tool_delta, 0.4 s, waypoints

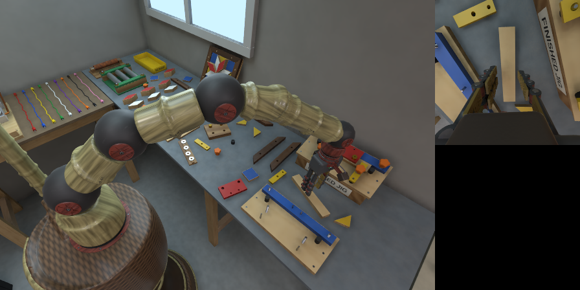R 363 750 510, 0 100 0, 93 0 36, 45. Base. Camera 820, -1 71 70, 100 1 0

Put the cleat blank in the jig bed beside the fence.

R499501540499500500500 B500500500
